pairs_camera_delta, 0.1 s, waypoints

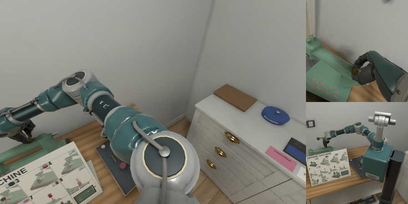R -588 172 600, 0 73 68, -63 -53 57, 18, tips 15 30 124, 24 61 126, 6 64 125, -10 40 66, -21 39 59. Base. Head -80 43. Camera 752, 0 -73 -68

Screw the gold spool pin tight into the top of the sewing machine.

position x=+0 y=+0 z=+0 rotation rx=+0.0 ry=+0.5 rz=+0.8 grip=-4 thumb thumb_x=+0 thumb_y=+4 thumb_z=+0 index index_x=+0 index_y=+0 index_z=-1 middle middle_x=+0 middle_y=+1 middle_z=+0 ring ring_x=+0 ring_y=+0 ring_z=+0 little little_x=+0 little_y=+0 little_z=+0 | base forward=+0 left=+0 turn_left=+0.1 | head pan=+0.2 tilt=+0.0
